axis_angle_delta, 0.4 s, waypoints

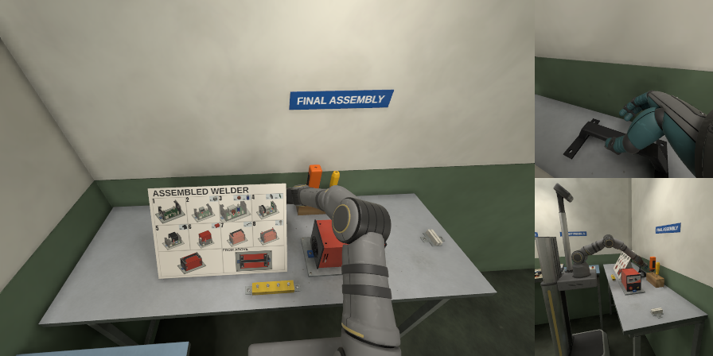R 654 145 74, 0 71 -71, 100 -1 0, 42, tips 13 12 105, 17 67 105, 4 67 105. Base. Camera 25 153 715, 77 -5 -64, -7 -100 0

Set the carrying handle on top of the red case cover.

position: -0.1 0.7 -3.2; gripper: 4.2; thumb: 0.0 -0.1 0.0; index: 0.0 0.0 0.0; middle: 0.0 0.0 0.0
base: 0.0 0.0 0.0
